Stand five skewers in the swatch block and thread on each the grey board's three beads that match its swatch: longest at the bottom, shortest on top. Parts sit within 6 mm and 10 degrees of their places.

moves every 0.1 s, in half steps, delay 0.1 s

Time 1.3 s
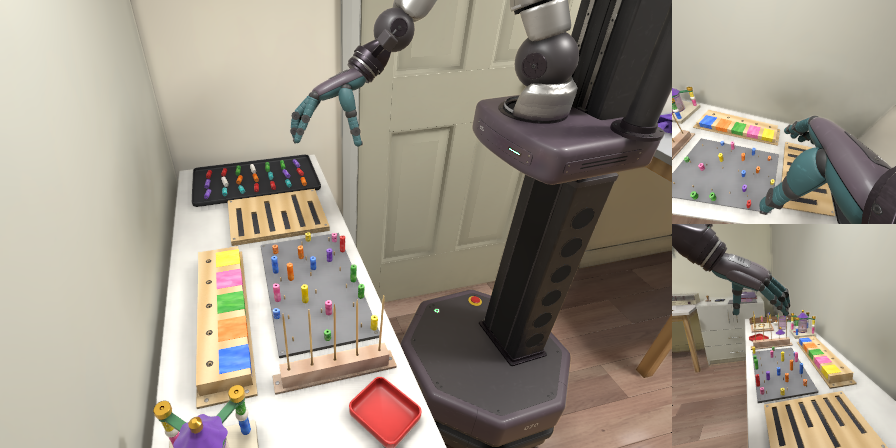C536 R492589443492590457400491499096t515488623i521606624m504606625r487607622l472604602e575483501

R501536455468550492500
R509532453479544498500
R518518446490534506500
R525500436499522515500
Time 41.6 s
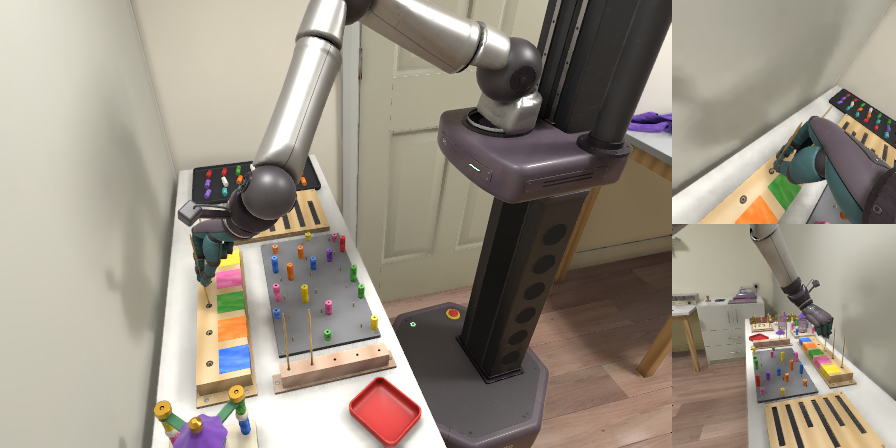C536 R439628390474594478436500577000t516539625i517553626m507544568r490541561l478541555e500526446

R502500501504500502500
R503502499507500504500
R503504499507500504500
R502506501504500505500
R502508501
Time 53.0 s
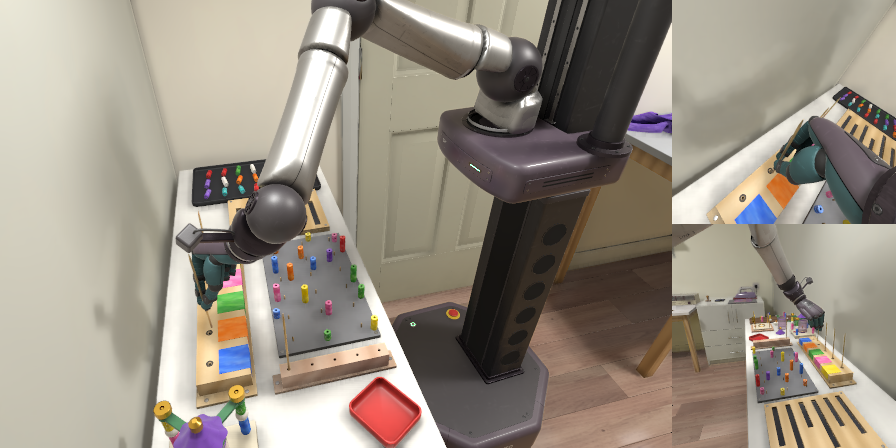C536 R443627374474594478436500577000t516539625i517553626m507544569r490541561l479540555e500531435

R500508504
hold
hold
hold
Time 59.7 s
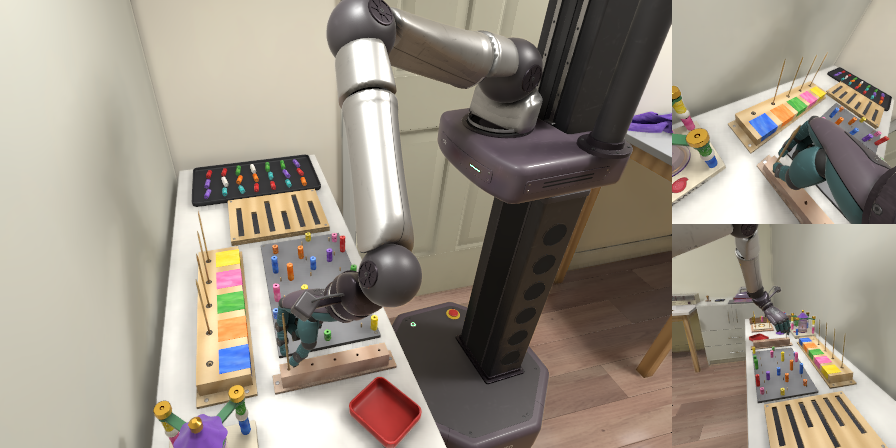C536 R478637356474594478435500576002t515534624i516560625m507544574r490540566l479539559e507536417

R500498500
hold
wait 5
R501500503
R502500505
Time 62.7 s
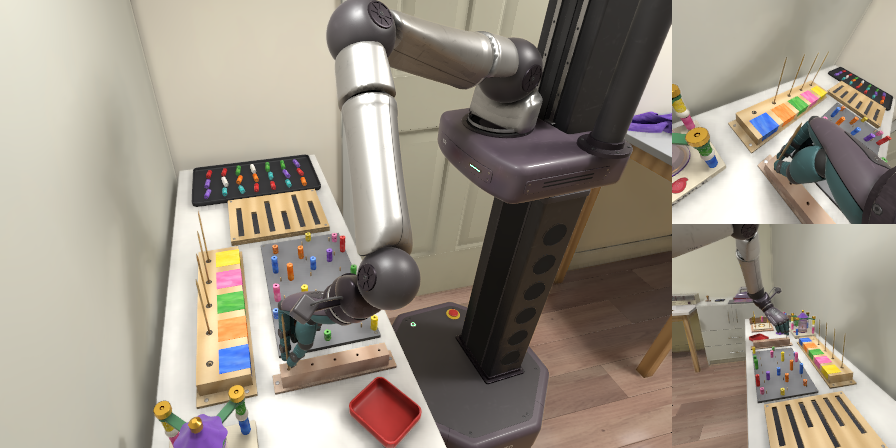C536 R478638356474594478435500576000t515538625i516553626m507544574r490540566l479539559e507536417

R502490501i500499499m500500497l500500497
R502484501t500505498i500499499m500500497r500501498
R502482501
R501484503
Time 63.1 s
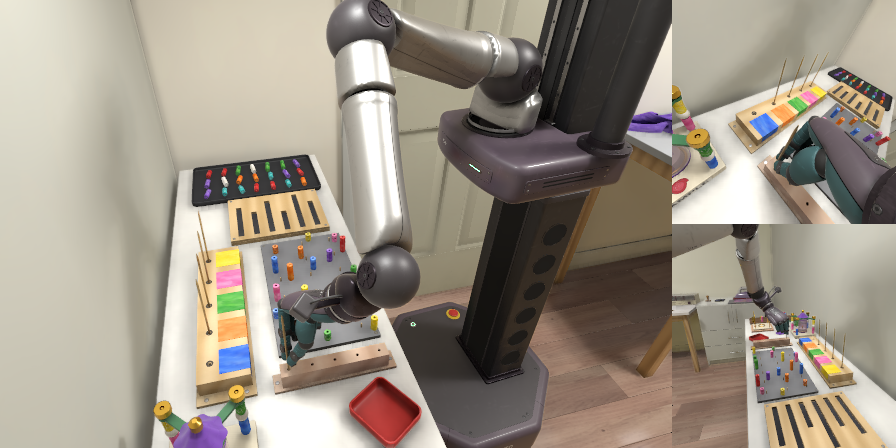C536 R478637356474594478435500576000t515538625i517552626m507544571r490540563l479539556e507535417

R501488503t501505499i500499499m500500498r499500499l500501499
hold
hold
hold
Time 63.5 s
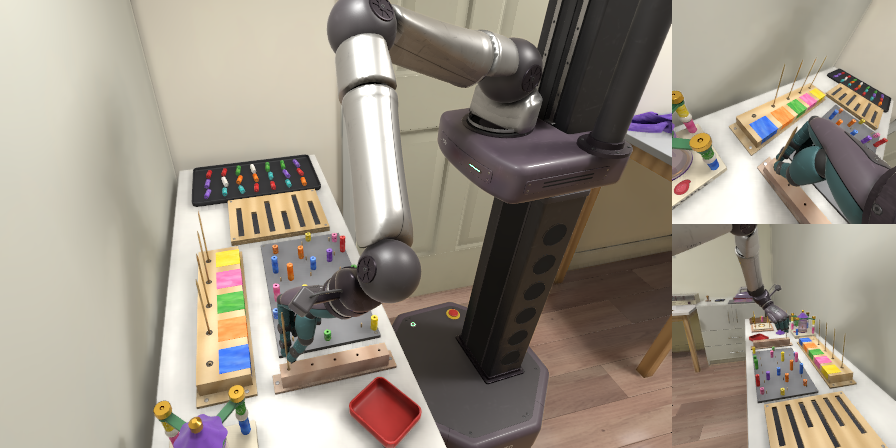C536 R478635356474594478435500576000t514537625i517551625m507544568r490541561l478540555e507534418

R501506503
R501514503
R502516501t502505498i500500499r500500499
R502512501
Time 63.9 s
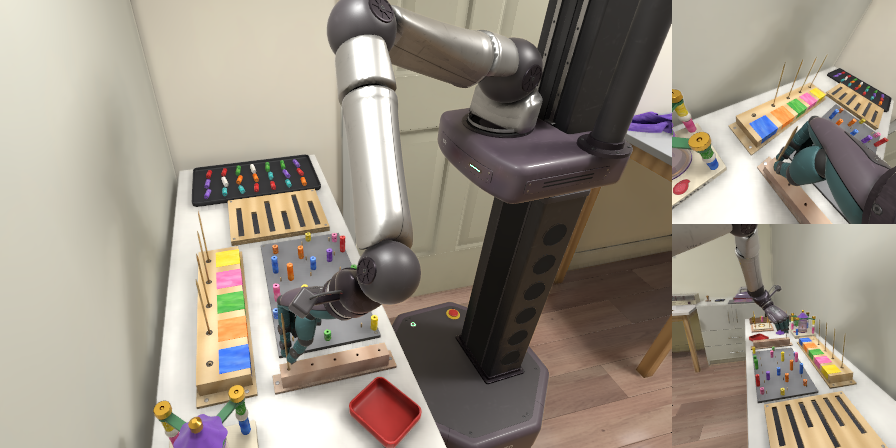C536 R478636356474594478435500576000t514538625i517551625m507544568r490541561l478540555e507535418

hold
hold
hold
hold
Rt501502499
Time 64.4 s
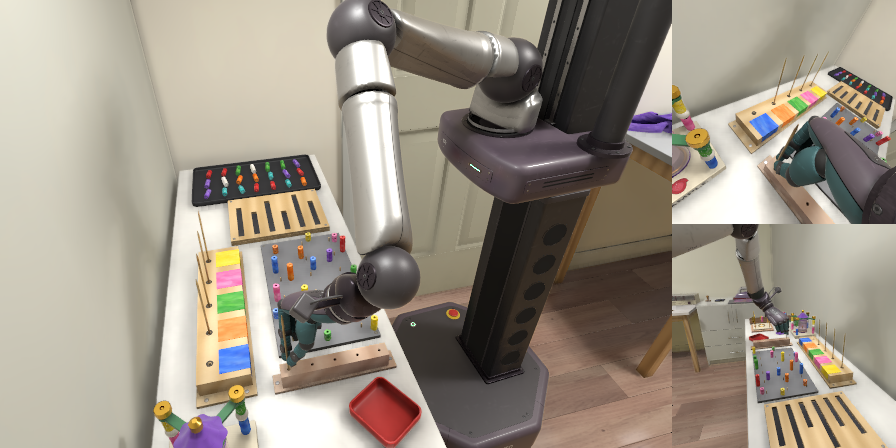C536 R478638356474594478436500576000t515538624i517551625m507544568r490541561l478540555e507536417

Rt500499500
Rt500498500i500502501
Rt500496500i499505501
Rt500493500i498512501m500500502r500500501l500500501
Rt500496500i498513500m500500504r500500502l500500502
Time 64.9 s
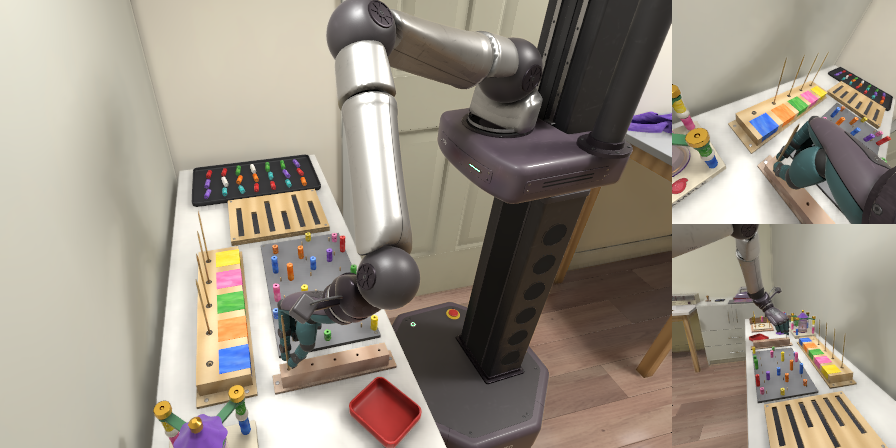C536 R478638356474594478435500576000t515534624i516553626m507544568r490541561l478540555e507536417

Rt500501500i499510498m500500505r500499503
Ri500501498r500499503l500500502
Rr500500502
Rm499500501r500500502
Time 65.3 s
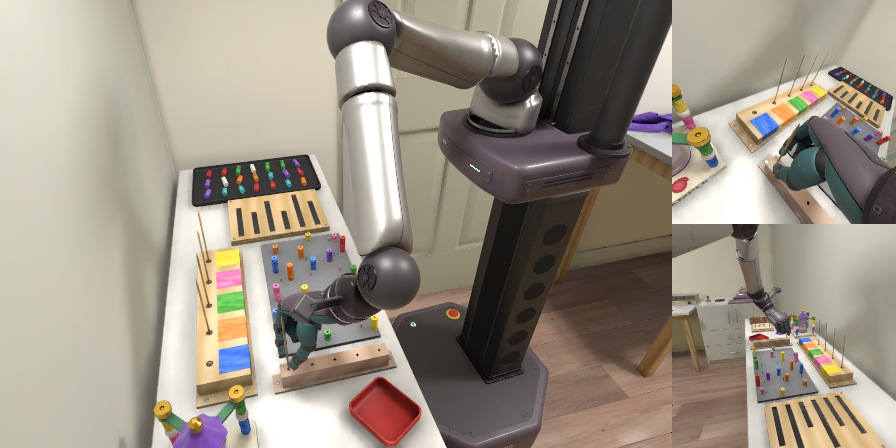C536 R478638356474594478435500576004t515533624i515562625m507544573r490540564l478540557e507536417

Ri500498500l501500501
hold
Rr500500501
R501500503l500499501
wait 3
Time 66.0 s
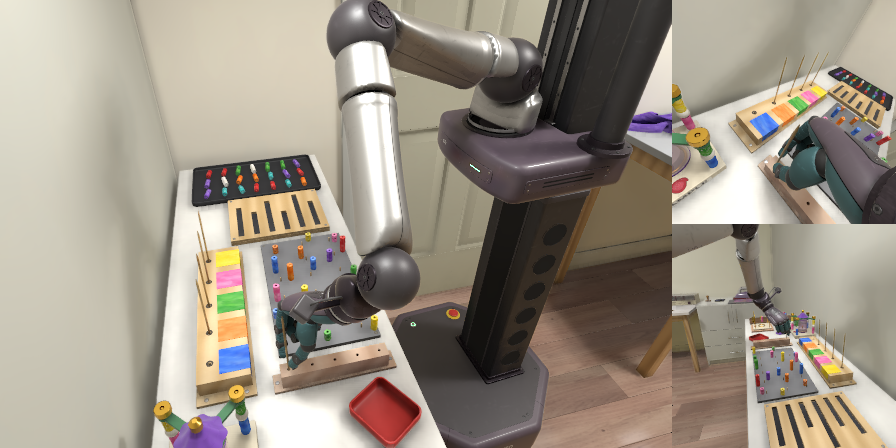C536 R478638356474594478435500576003t515534624i516559625m506544574r490540566l478539559e507536417

hold
R502498501
R500496500
hold
R500496500
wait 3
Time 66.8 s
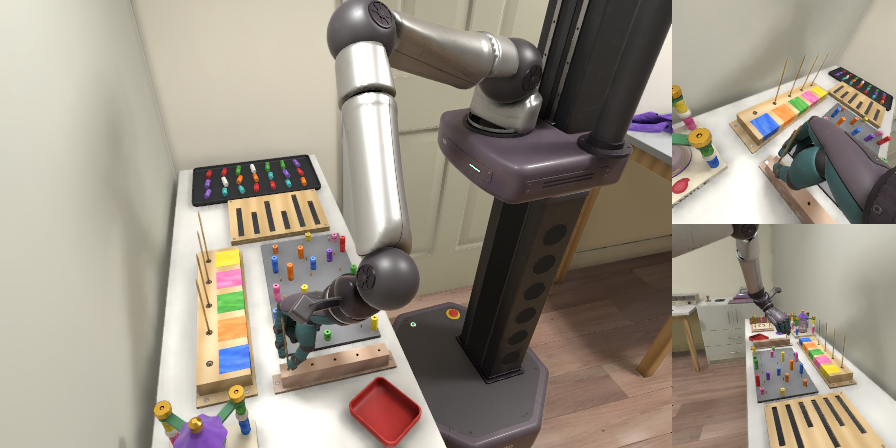C536 R478638356474594478435500576003t515534624i516559625m506544574r490540566l478539559e507536417

Rt500504500i501495500
hold
Rt500504500i501495500
Rt500504500i500495500
Rt500504500
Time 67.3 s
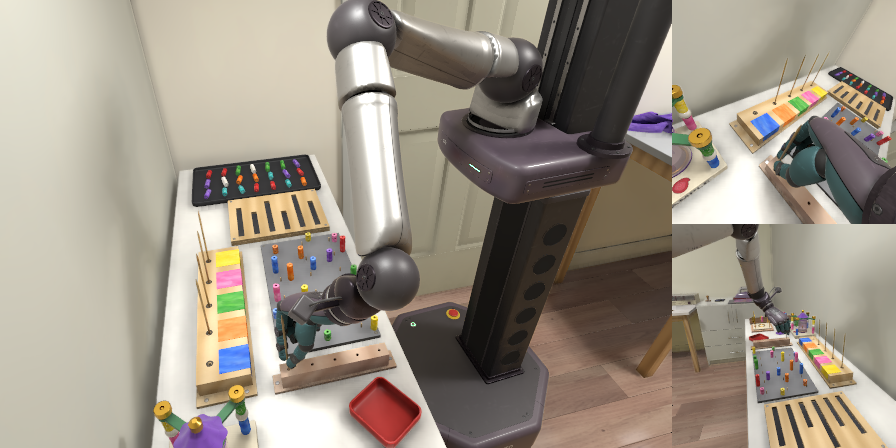C536 R478638356474594478435500576000t515537624i517555626m506544574r490540566l478539559e507536417

Rt500502499
Rt501503499i501495498m500500498r500501498l501500498
Rt501505498i501495498m501500497r500500497
Rt500507498i501494498m501500497r500500497l501500497
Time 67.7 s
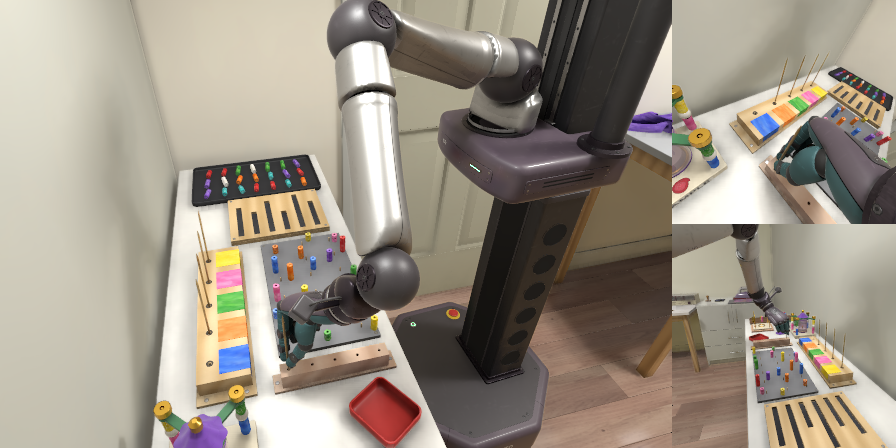C536 R478638356474594478435500576000t515538624i516553626m506544573r490540566l478539559e507536417

R502494501m500500497r500500497
R501488503
R501482503t501505499i501493498m500500498r500501498l500501499
R501482503
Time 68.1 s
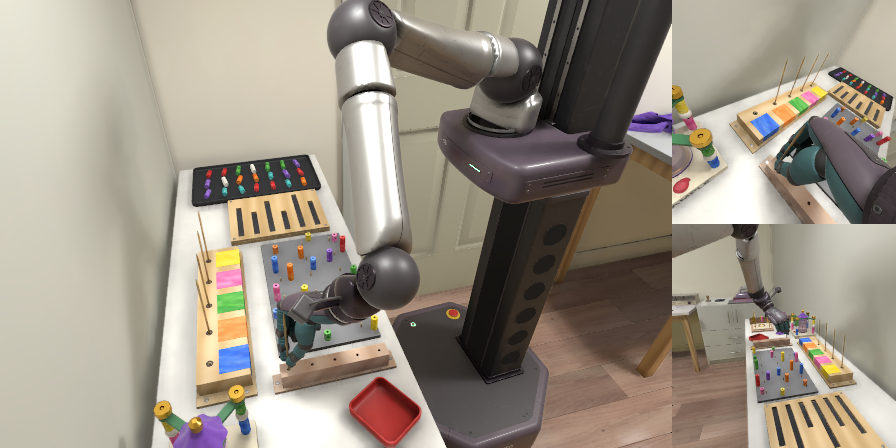C536 R478637356474594478435500576000t514539624i516553626m506544570r490540562l479539556e507536417

R501484503
hold
hold
hold
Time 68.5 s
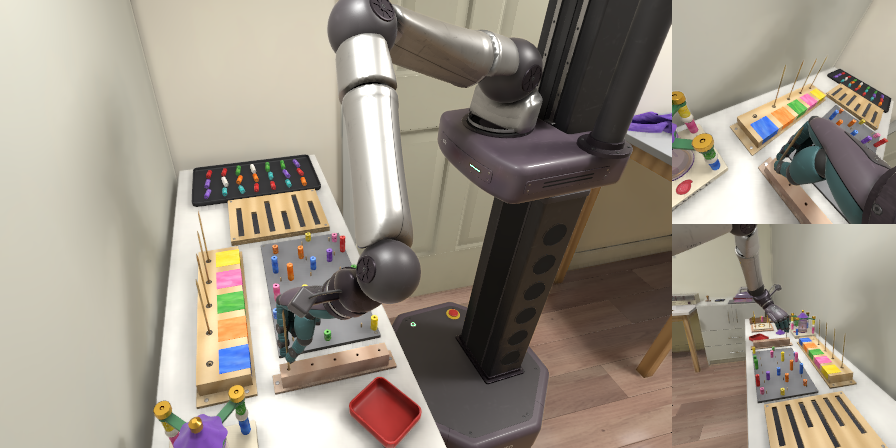C536 R478635356474594478435500576000t515538625i516552626m507544568r490541561l479540555e507534418

R502494501
R502488501
R501480503
R501474503
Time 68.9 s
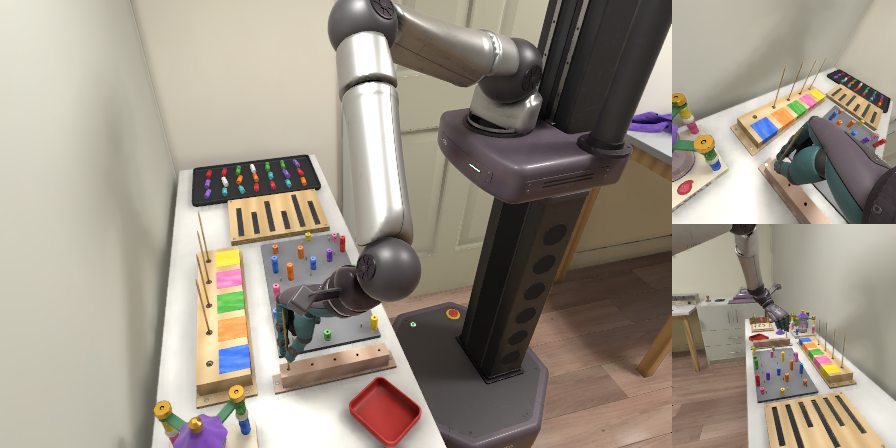C536 R478633355474594478435500576000t515538625i516552626m507544568r490541561l479540555e507534418

R501466503
R498460504
R479460509
R457464518
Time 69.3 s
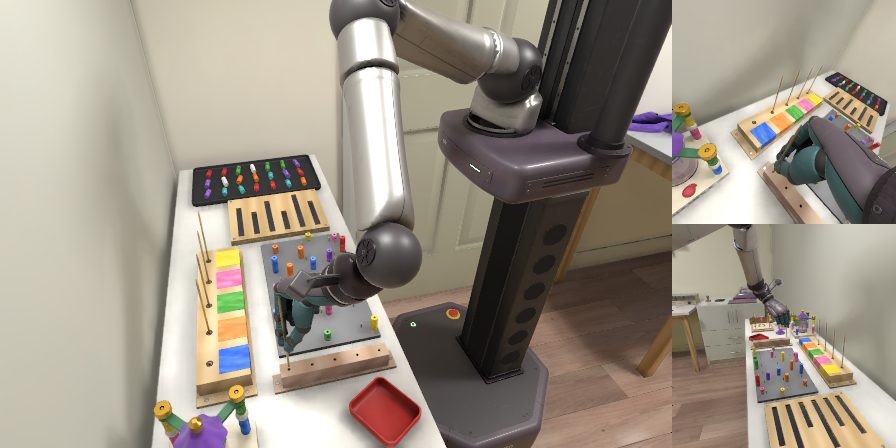C536 R478628356474594478435500576000t515538625i516552626m507544568r490541561l479540555e508530420

R428476525
R409488531
R400496531
R401502524
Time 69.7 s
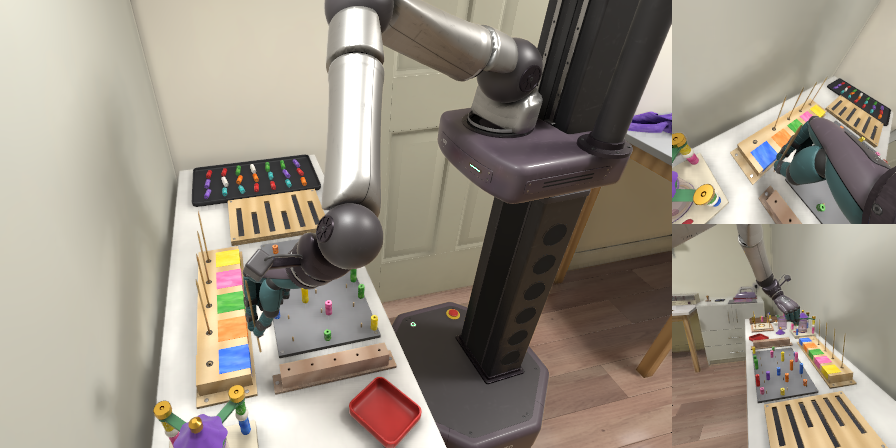C536 R464624360474594478435500576000t515538625i516552626m507544568r490541561l479540555e506528425

R417506508
R432508491
R455508483
R473508483
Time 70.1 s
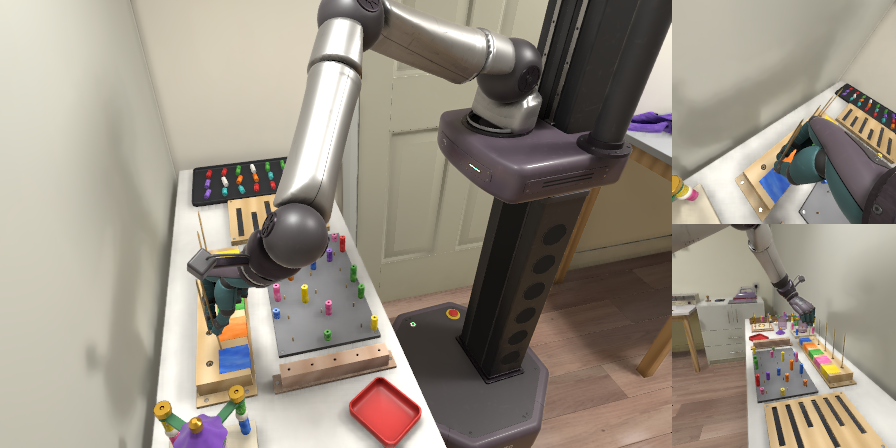C536 R450625360474594478436500576000t515538625i516552626m507544568r490541561l479540555e503533426

R487510491
R494512499
R497512505
R499510506
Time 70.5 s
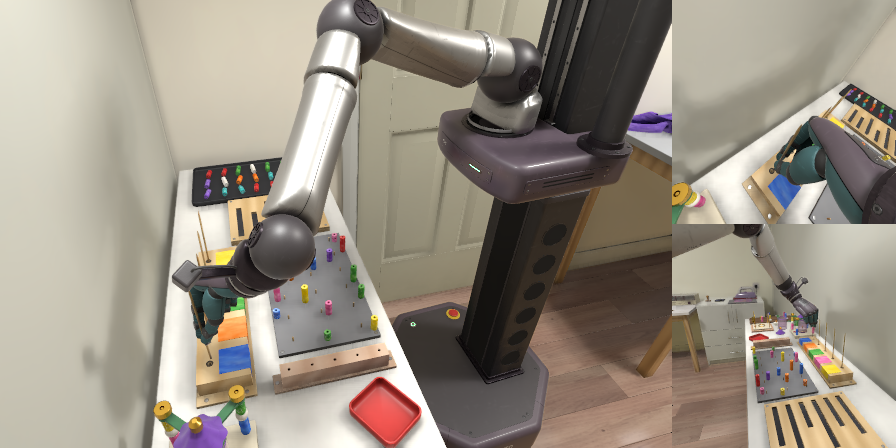C536 R447628358474594478435500576000t515538625i516552626m507544568r490541561l479540555e503536424

hold
hold
hold
R499500502499502502500t502507498i501495498
R497502501
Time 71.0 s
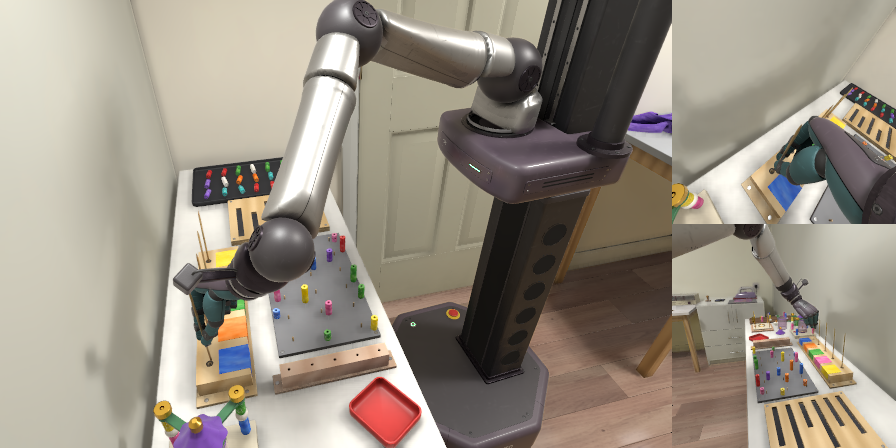C536 R446629359474594478435500576000t515538625i516552626m507544568r490541561l479540555e503537424

R498504499498500504500
R500504500
R501506503
R501506503
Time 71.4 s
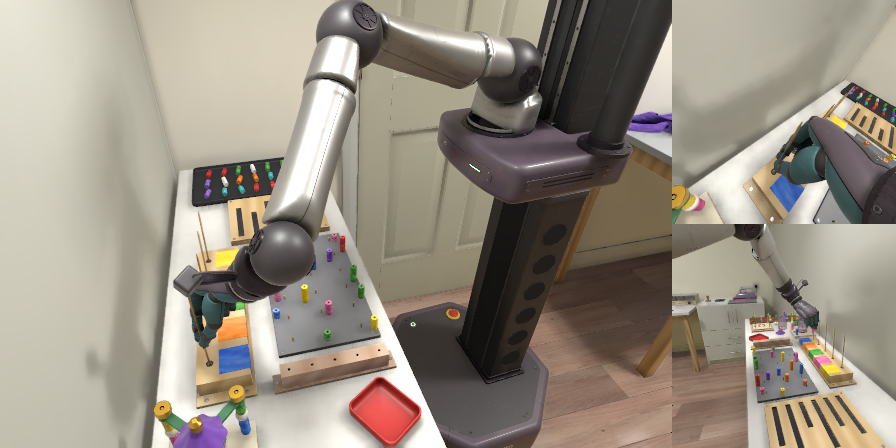C536 R446630358472593477436500577000t515539624i517553626m507544568r490541561l479540555e503538424

R501506503
hold
hold
hold
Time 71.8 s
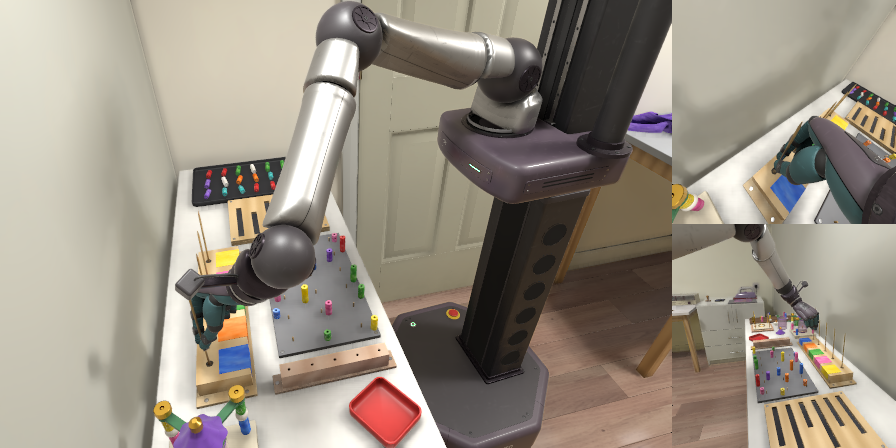C536 R446631359472593477436500577000t515539624i517553626m507544568r490541561l479540555e503538423

R502502501
R502506501501500503500
R504512500503500504500
R504516502
R504522502
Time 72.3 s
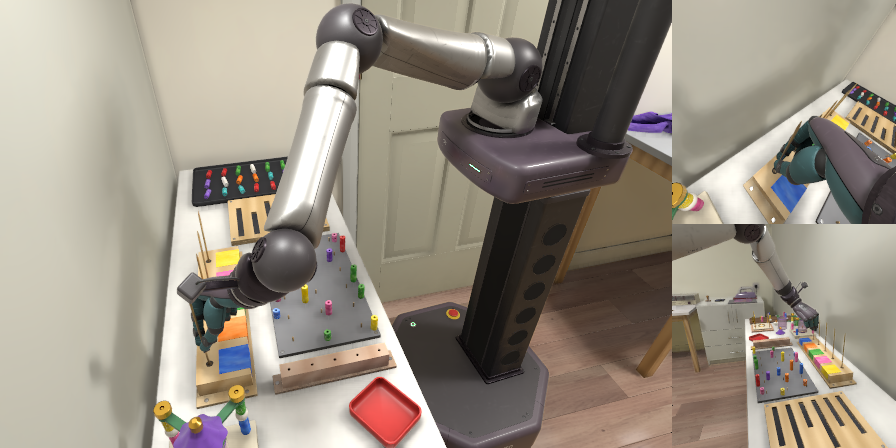C536 R446632358471593478436498577000t515539624i517553626m507544568r490541561l479540555e503539422

R501524503
R501522503e495524497
R501516503
R501508503
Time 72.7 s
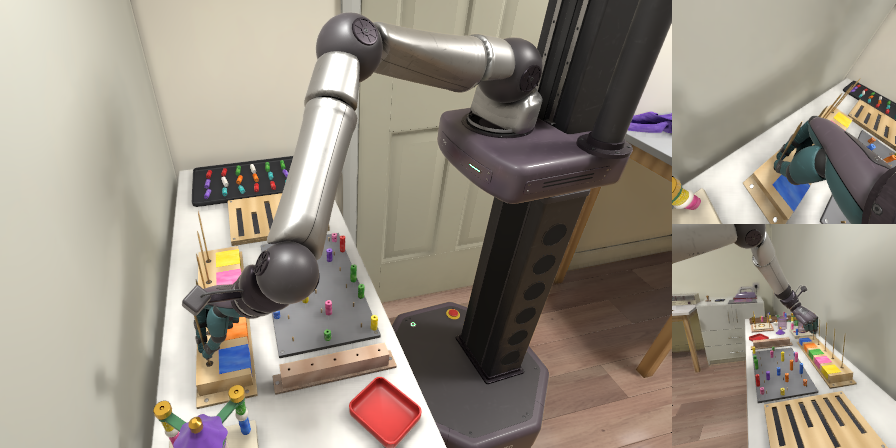C536 R446637358471593478436498576000t515539624i517553626m507544568r490541561l479540555e502542421

hold
hold
Rt501504499i501495499
Rt500501500i500498500
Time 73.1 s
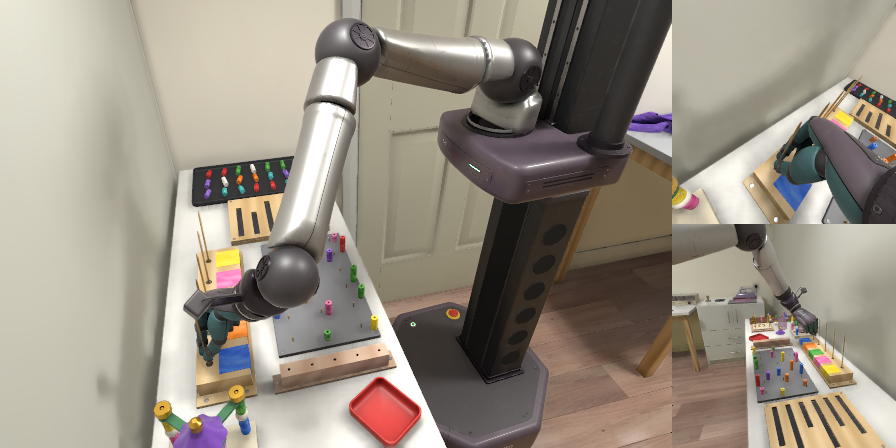C536 R446638358471593478436498577000t515539624i517553626m507544568r490541561l479540555e502544421

Rt500499500i500501500
R503498504t500497500i500503500
Rt500495500i499507500
Rt500489499i498517499m500500503r500500502l500500502
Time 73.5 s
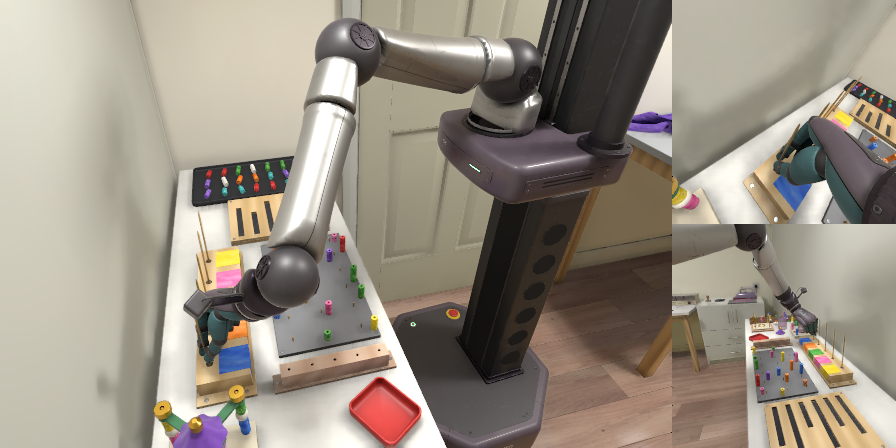C536 R446638358471593478436498577000t515537625i517553626m507544568r490541561l479540555e502544422

Rt500492499i497520498m500500504r500499503
Ri499508498m500500504r500499503
Rt500499500i500500499r500500502l500500502
Ri500496501m500500502r500500502
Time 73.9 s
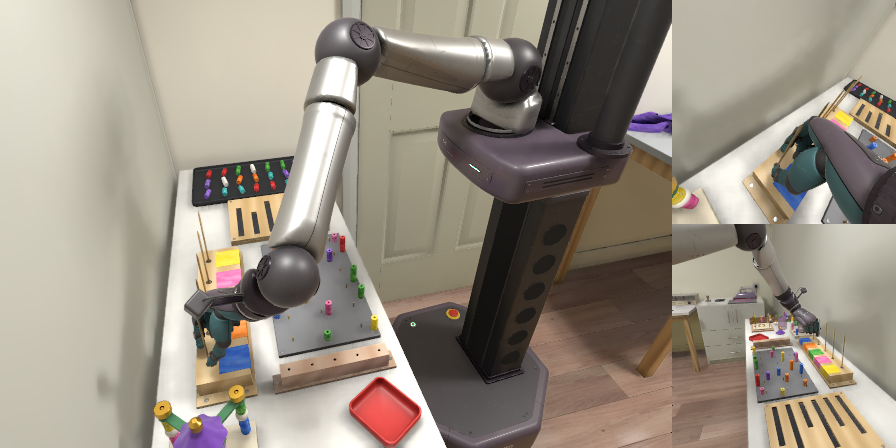C536 R446638358471593478436498577014t515528624i515569625m507544572r490540564l478540557e502544422

hold
Rl500499501
hold
R507496508
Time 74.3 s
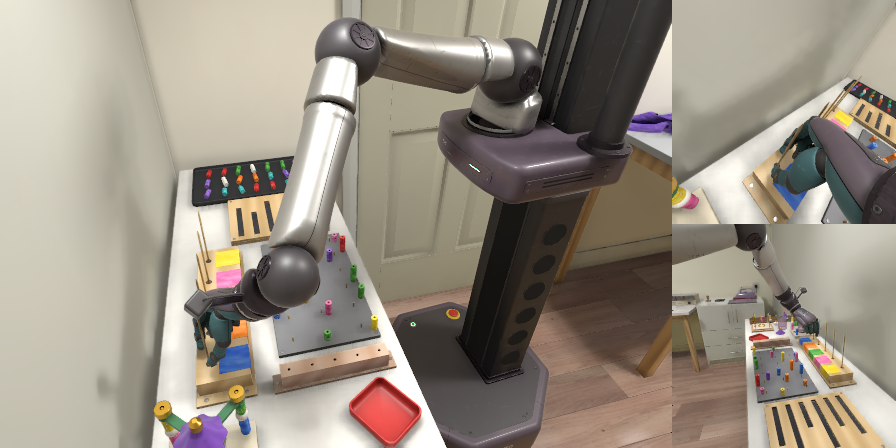C536 R446638358471593478436498577012t515528624i515566626m507543574r490540566l478540559e502543422

R517496516l501500500
R528494533
R536492551500502500500
R542492579500508500500
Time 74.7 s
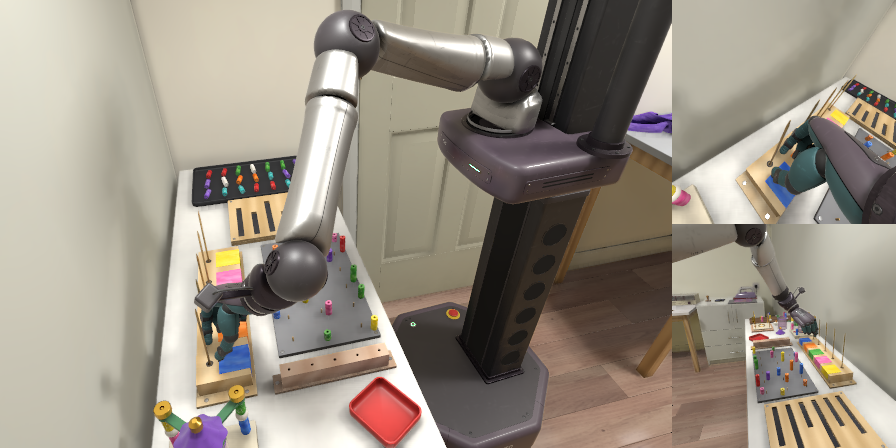C536 R449637362471593478436498577012t515528624i515566626m507544574r490540566l479539559e502541423

R542492599500514500500
R540494616499520497500
R540496625499526497500
R540496630499530497500
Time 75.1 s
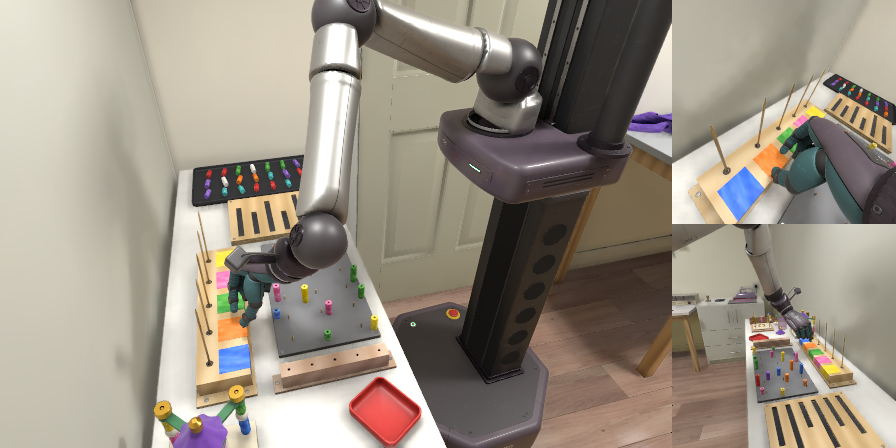C536 R457636379469593480443498582012t515528624i515566626m507544574r490540566l479539559e501533433

R540496630501532498500
R537496626501532498500
R537496622499532497500e500476564
R534496606499532497500
